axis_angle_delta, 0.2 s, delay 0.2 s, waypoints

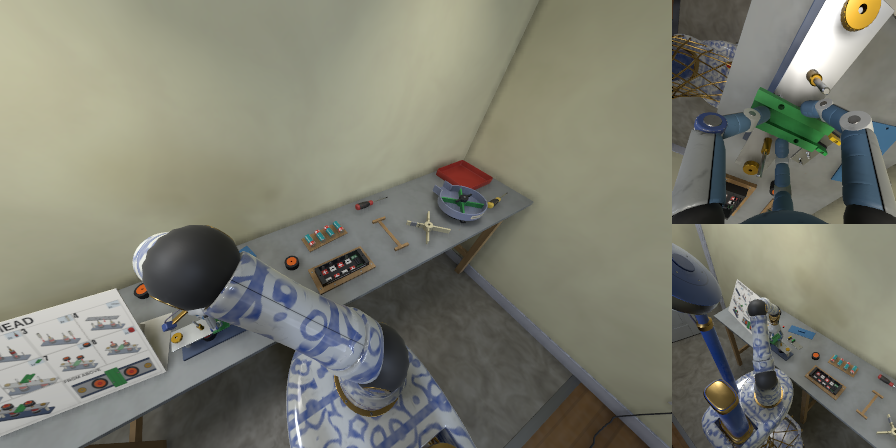R 407 308 108, -7 1 -100, 100 -1 -7, 44, tips 0 -26 144, 29 13 146, -29 14 146. Base. Camera 10 113 803, 59 -32 -74, -48 -88 0

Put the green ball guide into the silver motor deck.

position: -0.4 -0.2 -0.7; rotation: -0.02 -0.38 -0.92 0.8; gripper: 3.0; thumb: 0.0 0.1 0.1; index: -1.0 -0.2 -0.3; middle: 0.9 -0.2 -0.3
base: 0.0 0.0 0.0
